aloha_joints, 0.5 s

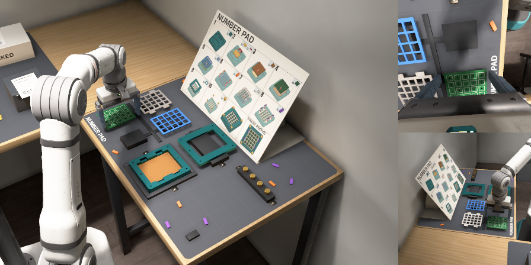R joints -61 19 96 0 65 141, 310 451 36, 0 -1 -100, -98 -18 1, 108. Torso joints 252. Camera 134 -634 985, 27 67 -69, 93 -38 0
[-1.066, 0.340, 1.682, -0.003, 1.131, 2.459, 0.98, 0.252]

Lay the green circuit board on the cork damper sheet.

[-1.063, 0.342, 1.708, 0.008, 1.091, 2.429, 0.83, 0.252]
